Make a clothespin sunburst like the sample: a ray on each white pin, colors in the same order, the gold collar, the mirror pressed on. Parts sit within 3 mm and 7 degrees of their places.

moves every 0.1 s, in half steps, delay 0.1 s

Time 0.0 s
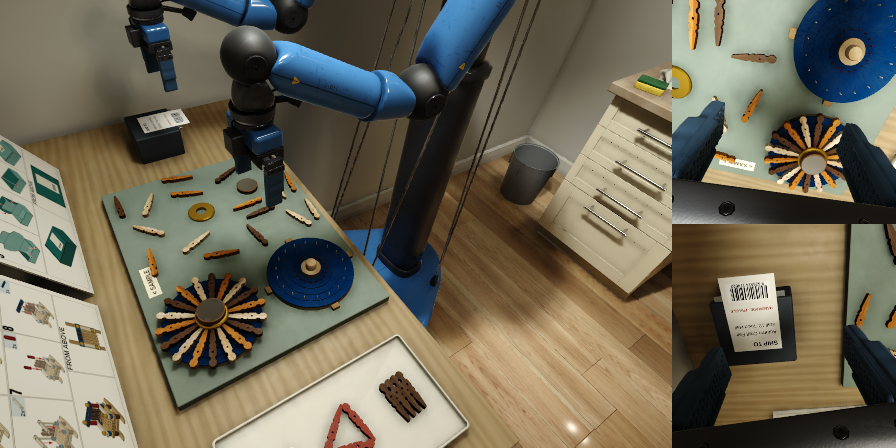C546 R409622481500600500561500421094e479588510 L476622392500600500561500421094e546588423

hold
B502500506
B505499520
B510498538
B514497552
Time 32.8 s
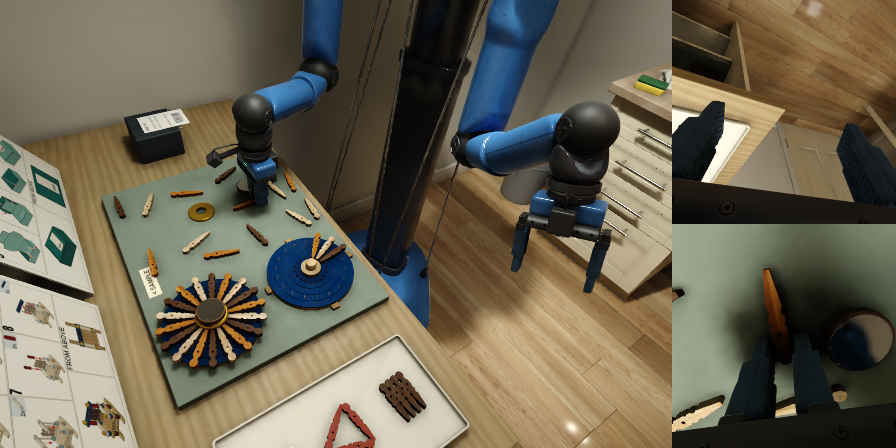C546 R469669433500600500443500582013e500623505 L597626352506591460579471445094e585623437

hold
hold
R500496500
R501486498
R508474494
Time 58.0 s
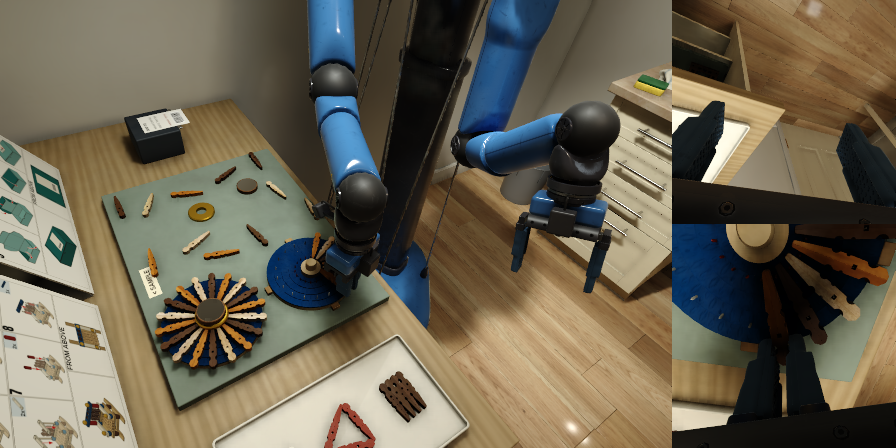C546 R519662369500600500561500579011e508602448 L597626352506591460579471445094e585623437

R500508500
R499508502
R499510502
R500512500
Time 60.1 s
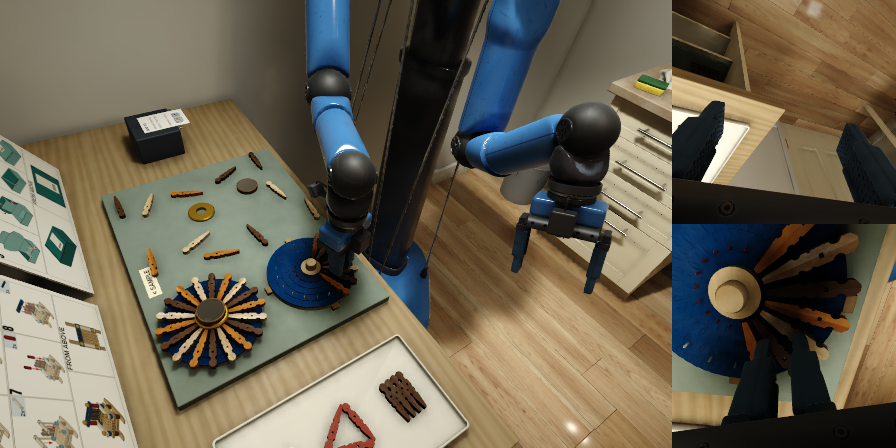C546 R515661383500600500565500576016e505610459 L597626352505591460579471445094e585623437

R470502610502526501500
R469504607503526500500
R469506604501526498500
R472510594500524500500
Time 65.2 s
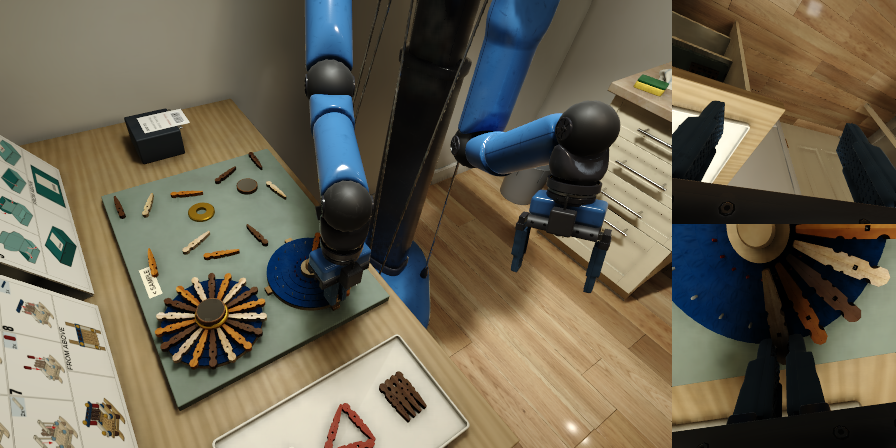C546 R513663364500600500584500554011e506598443 L597626352506591460579471445094e585623437

R500510500
R500512500
R500512500
R500508500
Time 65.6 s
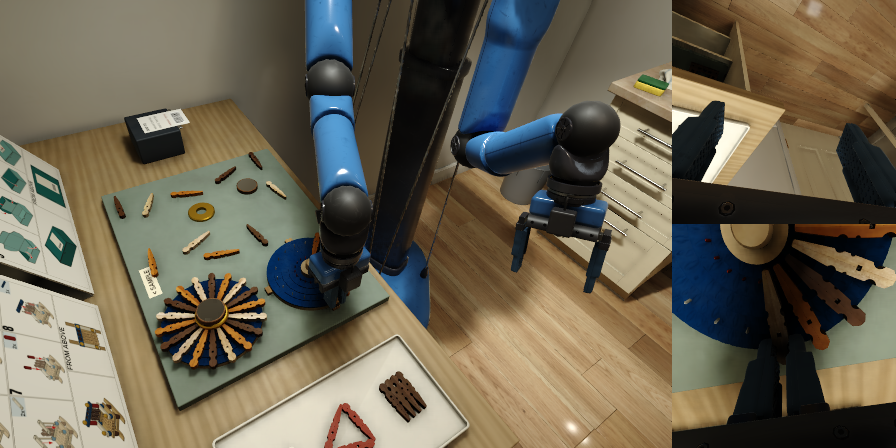C546 R513665364500600500585500553011e506598443 L597626352506591460579471445094e585623437

hold
hold
R500500500500500500510
R500500500500500500505
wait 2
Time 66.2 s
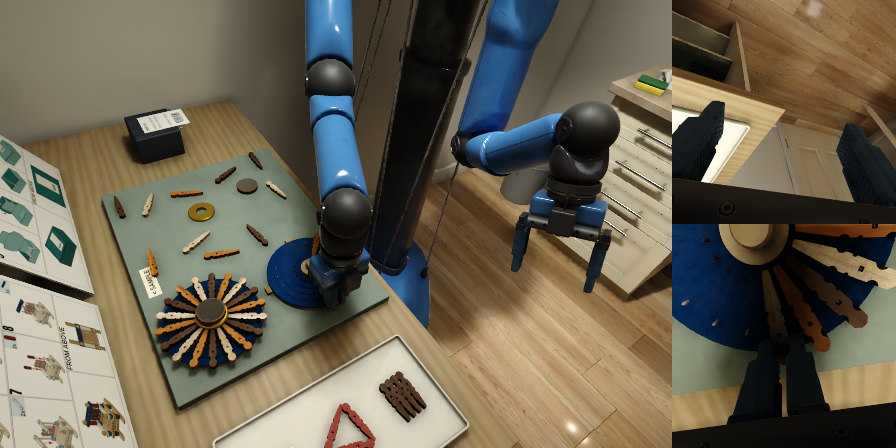C546 R513666363500600500585500553011e506598442 L597626352506591460579471445094e585623437

hold
hold
R500492500
R500478500
R486468514
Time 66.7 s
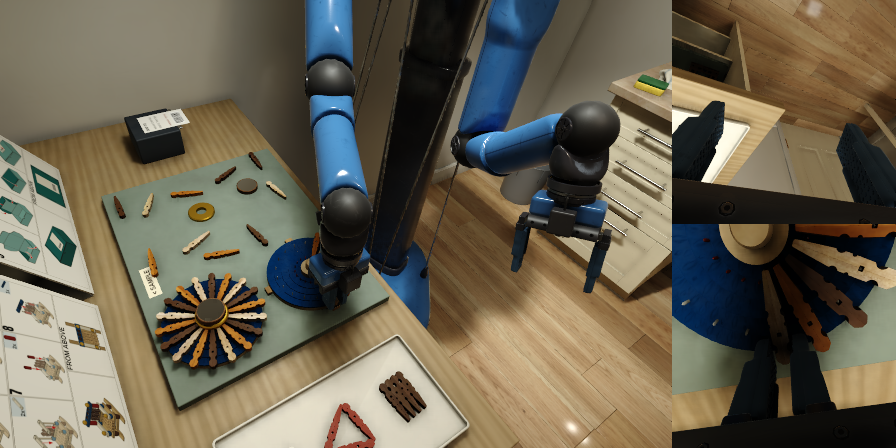C546 R513665363500600500585500553016e506598443 L597626352506591460579471445094e585623437

R464466538500498500500
R442474558500494500507
R427484570500492500500
R422492576500490500500
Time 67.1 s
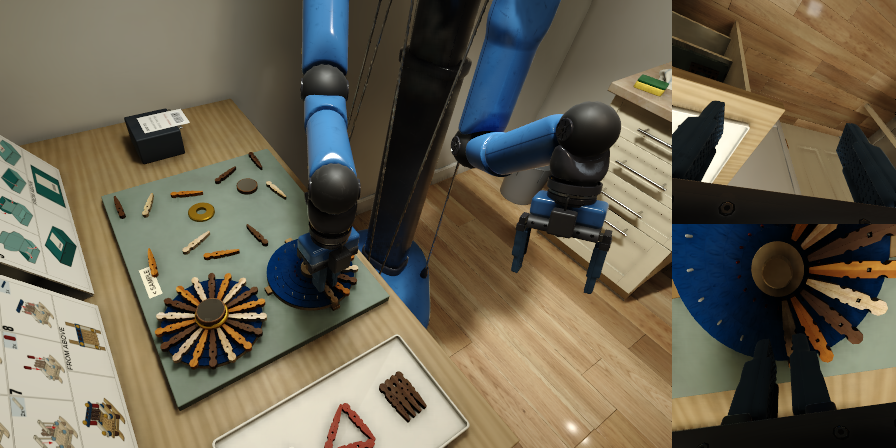C546 R506659371500600500584500555016e502605451 L597626352505591460579471445094e585623437

R421498577503488500500
R423504574503486500500
R425508573502486501500
R434510565502488501500
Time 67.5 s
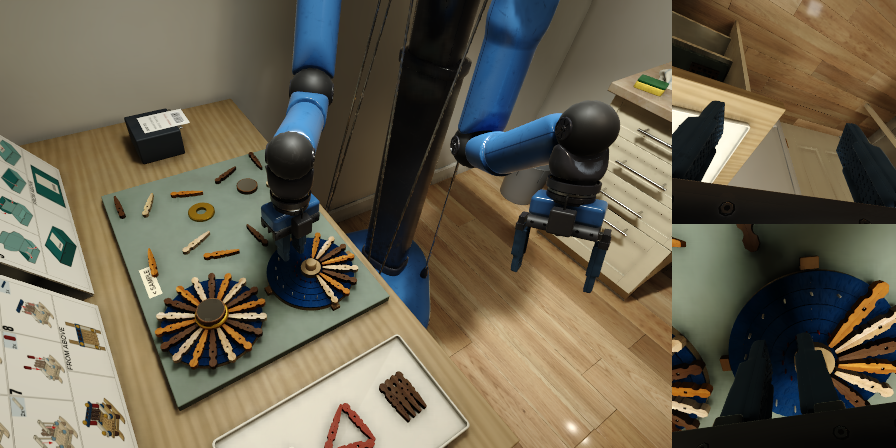C546 R489658387501600500578500562023e496614465 L597626352505591460579471445094e585623437

R447514552500490500500
R462516536500490500500
R478516521
R491512508502496501500
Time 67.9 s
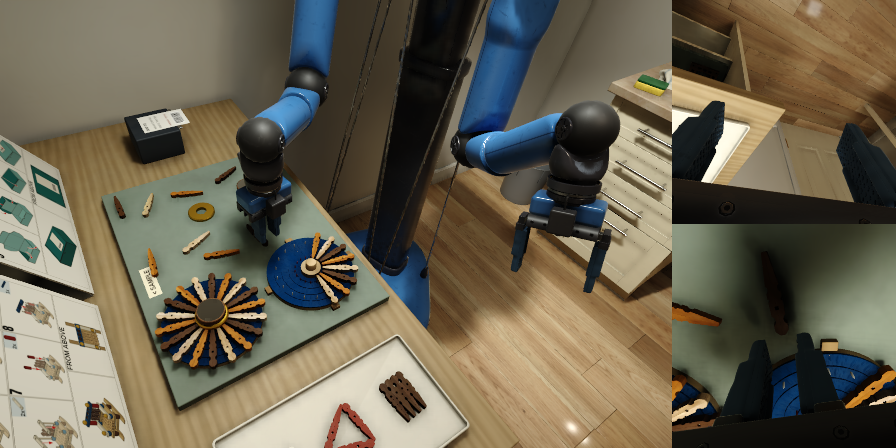C546 R477661399501600500573500569023e493618476 L597626353506591460579471445094e585623437

hold
R500500500
hold
hold
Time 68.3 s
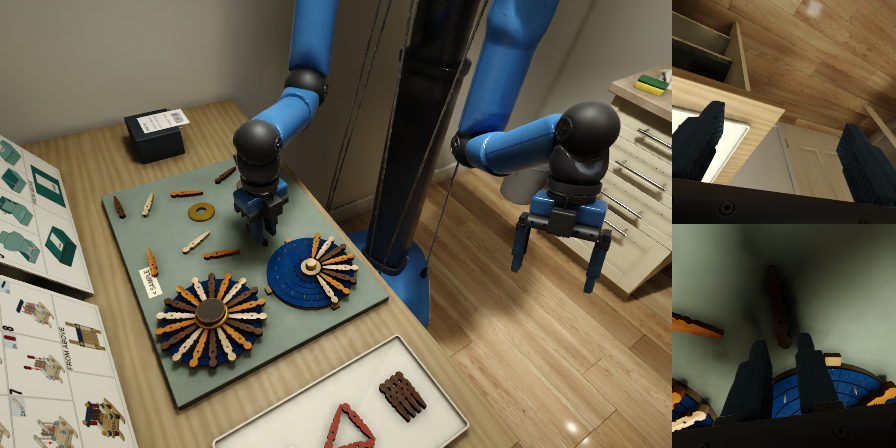C546 R476662400500600500571500570023e493618476 L597626352506591460579471445094e585623437

R502502501
R502508501
R502520501500502500500
R500530500
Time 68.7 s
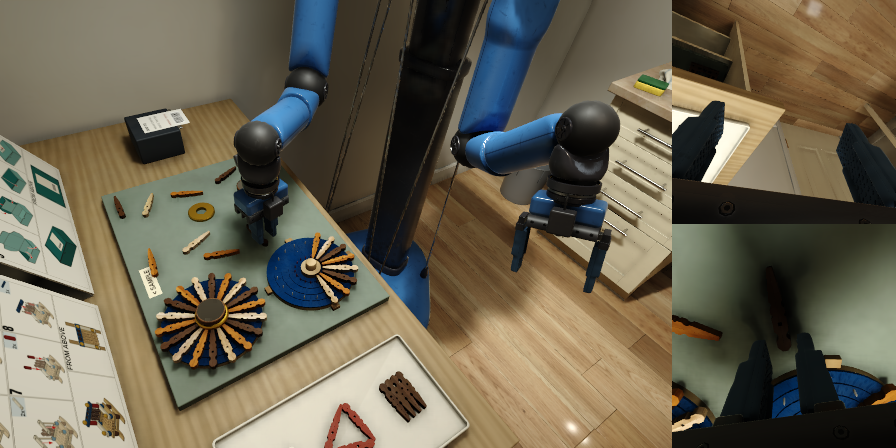C546 R476664400500600500572500570023e493618477 L597626352506591460579471445094e585623437

R500526500
R500516500
hold
hold
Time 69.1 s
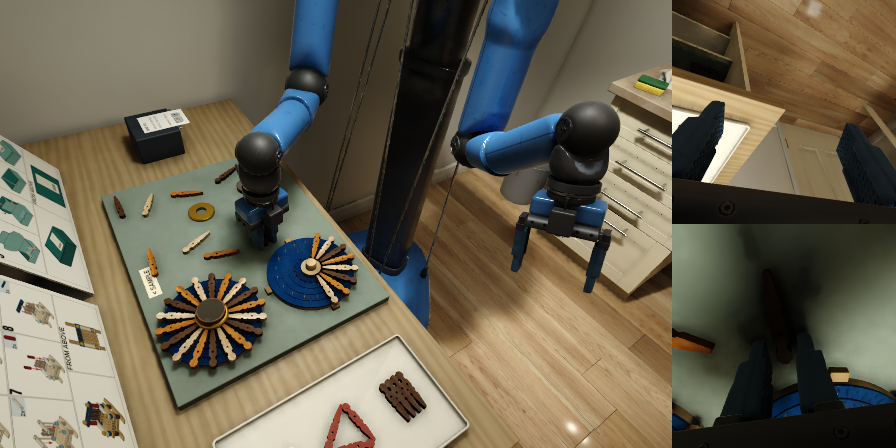C546 R476669400500600500572500569023e493619477 L597626352506591460579471445094e585623437

R500498500499500502477
hold
hold
hold
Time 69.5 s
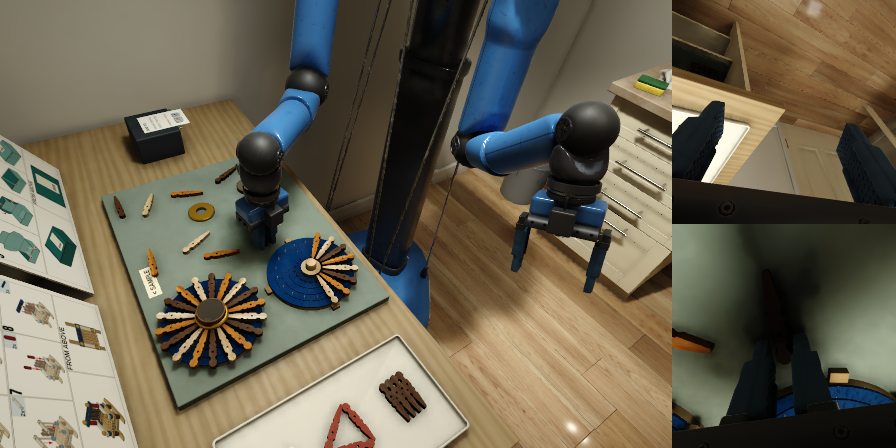C546 R476669400499600500572500569012e493619478 L597626352506591460579471445094e585623437

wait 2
R500498500
R500486500
R504470495
R519452477501506498500
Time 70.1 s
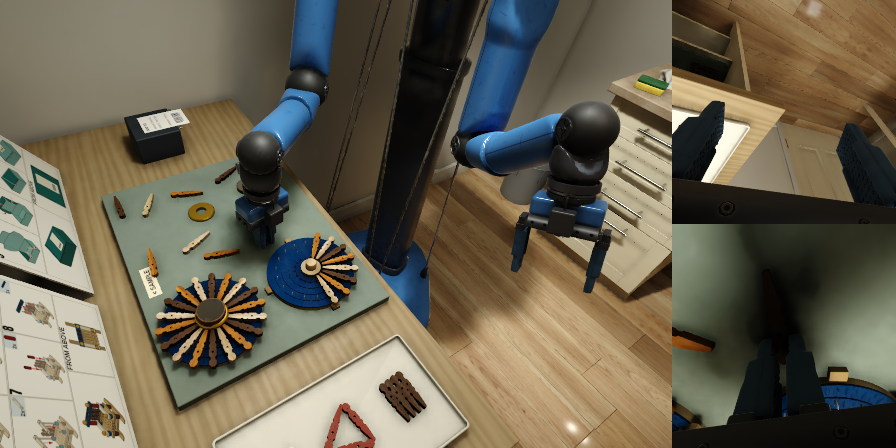C546 R476667400499600500572501569011e493619478 L597626352506591460579471445094e585623437

R535444454501512498500
R550456433500520500500
R560474420500526500500
R565488414500530500500
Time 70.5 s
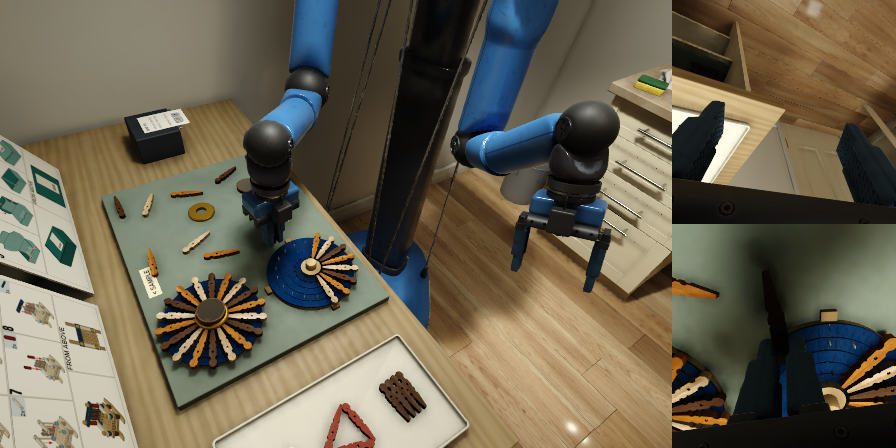C546 R483657391500600500578500562011e494615468 L597626353506591460579471445094e585623437

R567496412498530499500
R566498417498530499500
R561502423498530499500
R549514437497530500500
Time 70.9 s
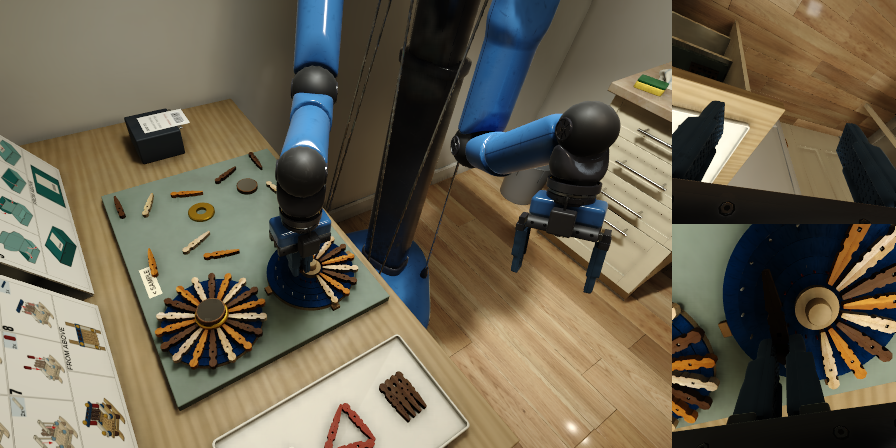C546 R498656372500600501590500543011e499605451 L597626352506591460579471445094e585623437

R537524452497528500500
R519526474498520499500
R506522489498512499500
R500514497
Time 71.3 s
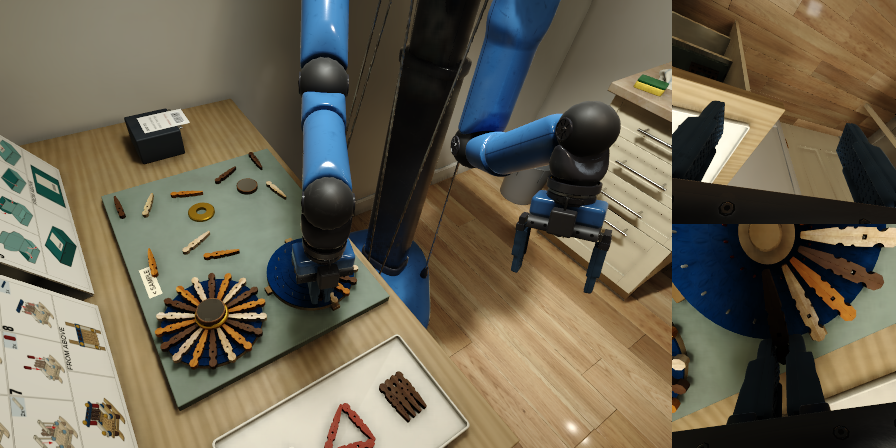C546 R506660361500600500597500524011e502596440 L597626352506591460579471445094e585623437

R499508502500502500500
hold
R500502500
hold
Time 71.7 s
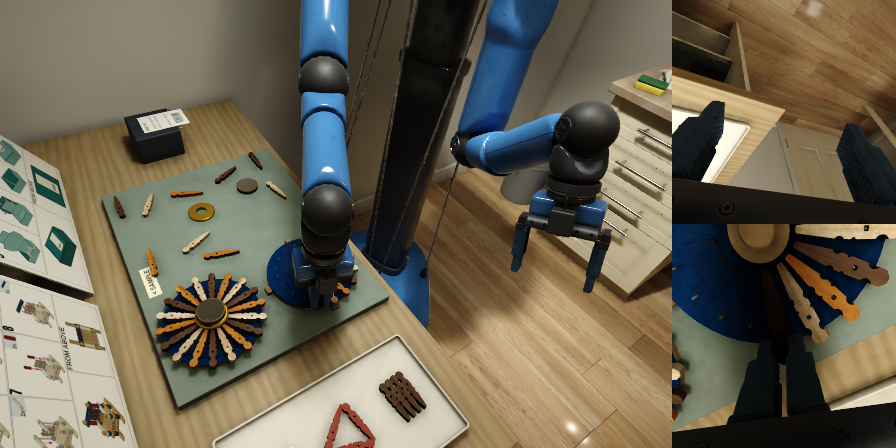C546 R506662361500600500598500521011e502596440 L597626352506591460579471445094e585623437

hold
hold
R499502502502502501500
R499504502506504502500
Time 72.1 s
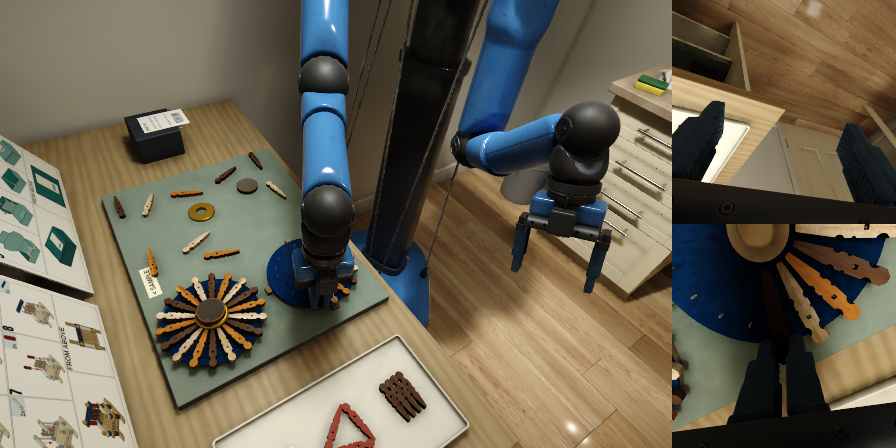C546 R506663360500600500598500521011e503595440 L597626352506591460579471445094e585623437

R499506502504504501500
R500510500
R500514500
R500512500
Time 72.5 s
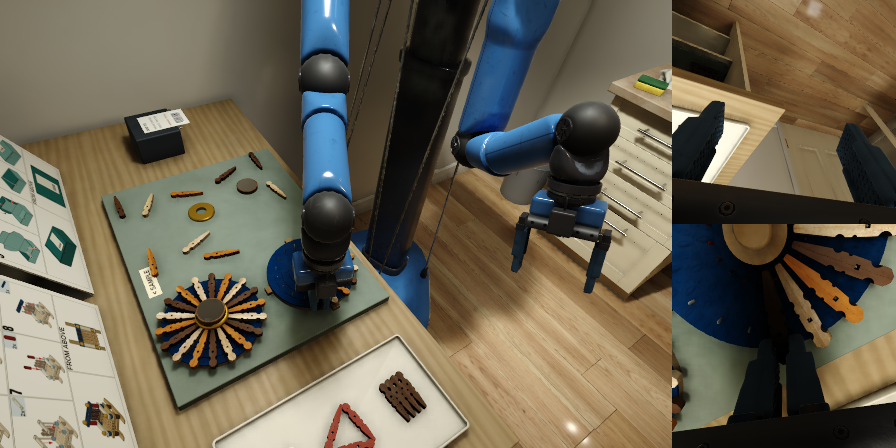C546 R506665361499600503598500519011e503594438 L597626352506591460579471445094e585623437

R499508502
hold
hold
R500502500500500500510
R500502500500500500505
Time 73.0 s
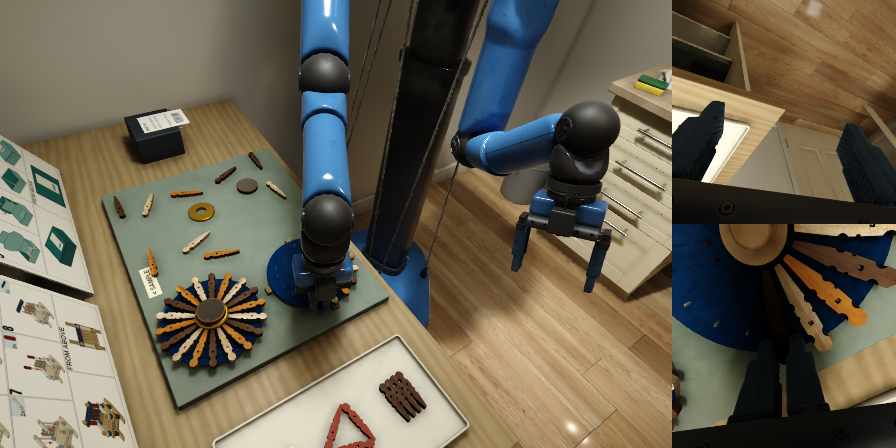C546 R506666361499600502598500519011e503593438 L597626352506591460579471445094e585623437

hold
hold
hold
hold
R500492500
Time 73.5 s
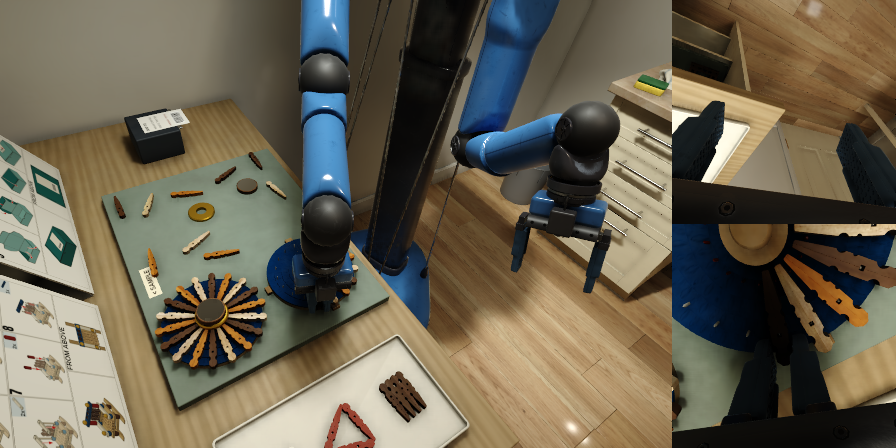C546 R506666361499600502598500519016e503593438 L597626352506591460579471445094e585623437

R500480500496500499500
R485476503
R453480510498498499500
R425486513498496499507
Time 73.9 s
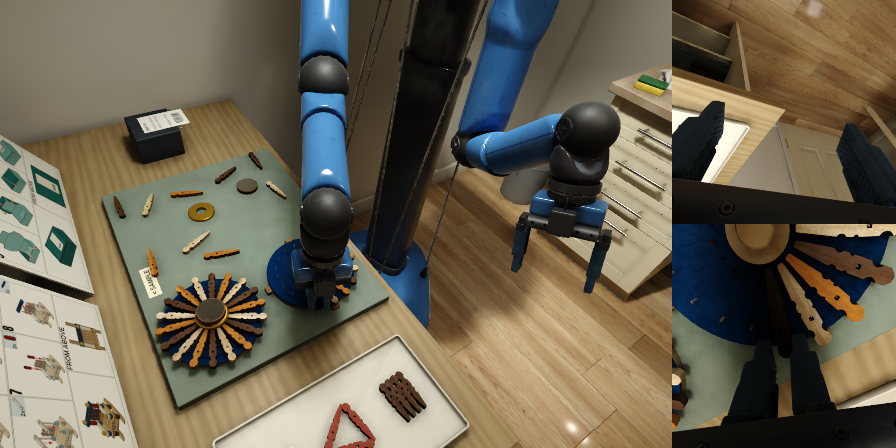C546 R505663361500600501598500519016e502596440 L597626352505591460579471445094e585623437

R408494518500496500500
R403498521500494500500
R400500521500490500500
R401498520500488500500
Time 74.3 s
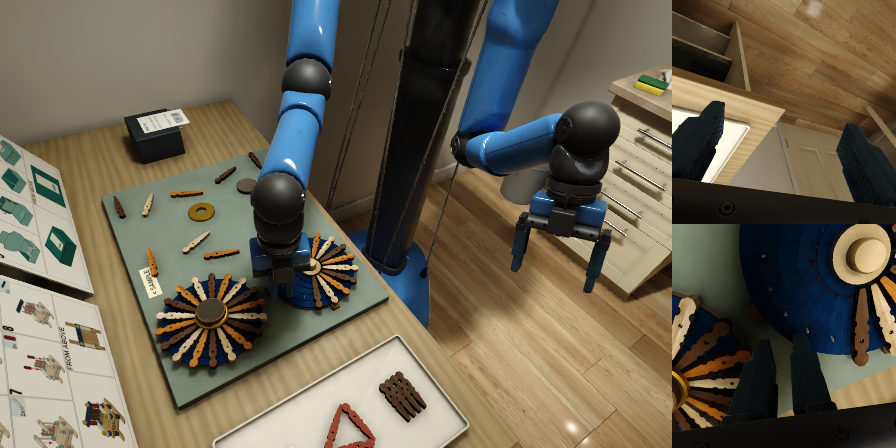C546 R486661364500600500597500523023e493599444 L597626352506591460579471445094e585623437

R403500521502488501500
R401500520500488503500
R399500518499488502500
R401500520500488500500
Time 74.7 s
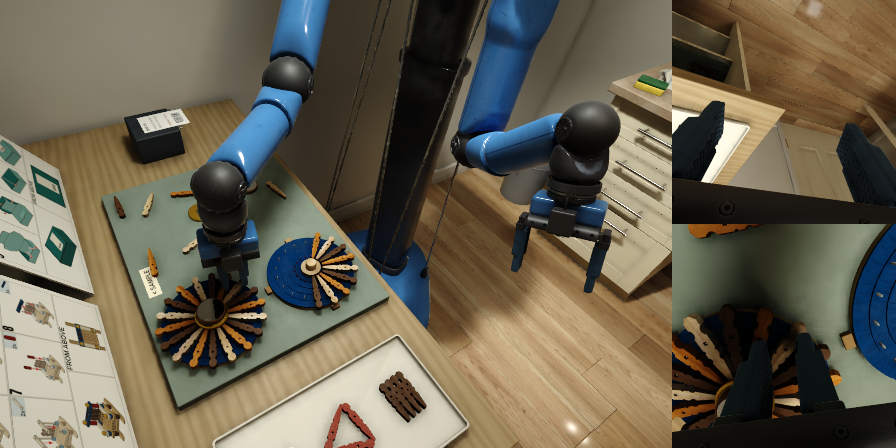C546 R464661369500600500595500532023e484600446 L597626352505591460579471445094e585623437

R403500521500490500500
R405500518500490500500
R409504516502488501500
R420508515500488503500
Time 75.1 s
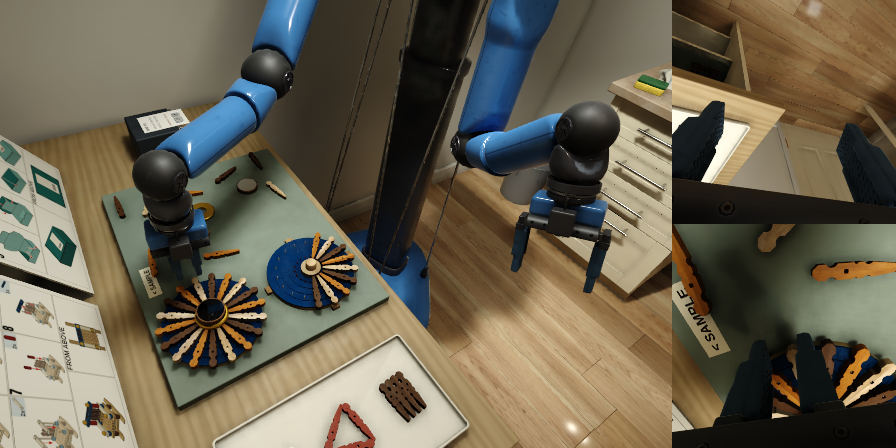C546 R442661373501600500592499540023e474597446 L597626352505591460579471445094e585623437

R436512515499490502500
R456512510500494500500
R473510504500496500500
R490508502
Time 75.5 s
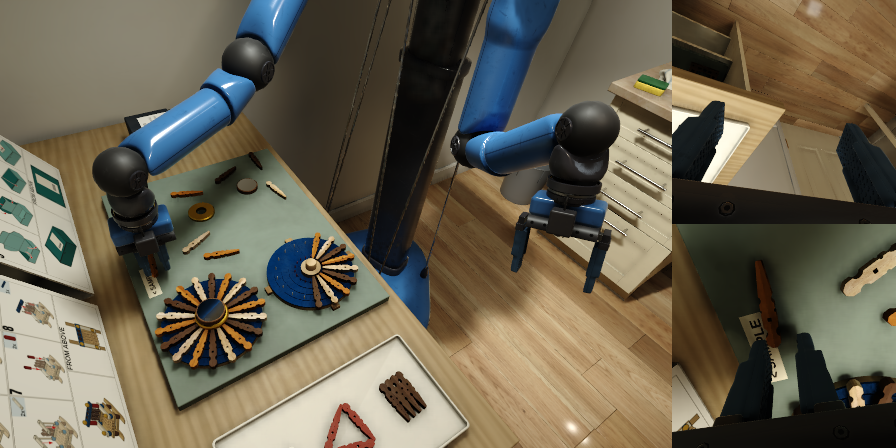C546 R427664376500600500589500547023e466591445 L596626352506591460579471445094e585623437

R497504500
R500500500
hold
hold
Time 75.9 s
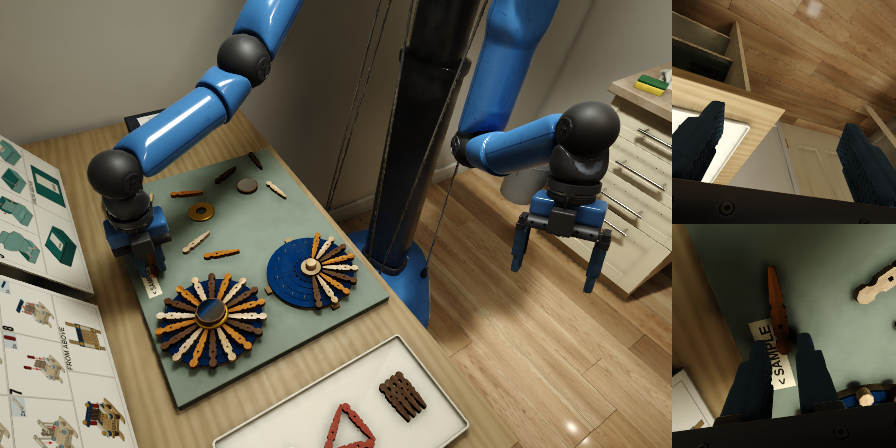C546 R426665376500600500588500547023e465590444 L597626352506591460579471445094e585623437

R500510500500504500500
R499518502500508500500
R499516502500506500500
R500512500
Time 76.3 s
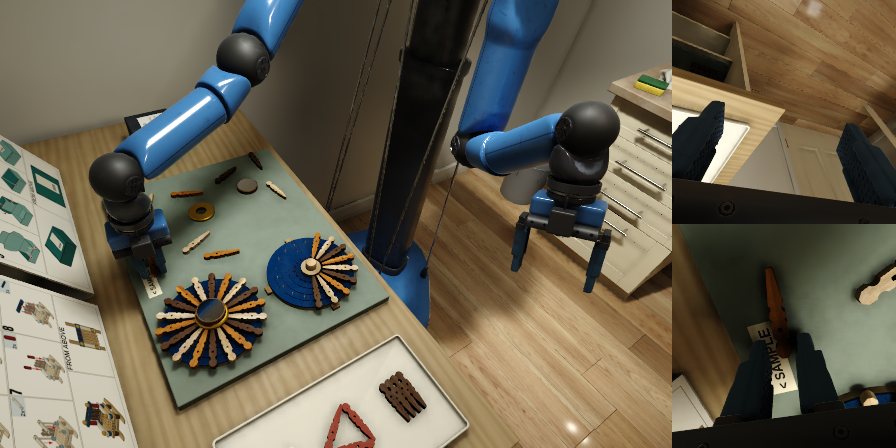C546 R426667377500600500589500545023e464589444 L597626352506591460579471445094e585623437

hold
hold
R500498500499500502477
hold
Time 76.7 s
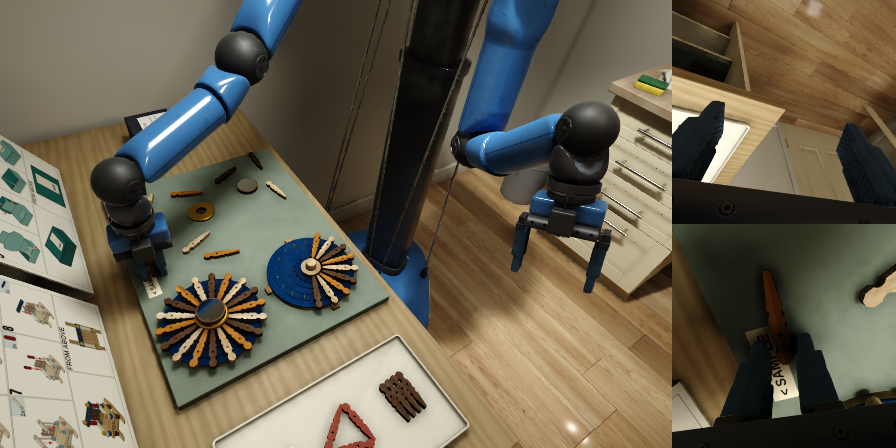C546 R426669376500600500590500544023e464589443 L597626352506591460579471445094e585623437

R502500501500500500500
hold
hold
R500500500
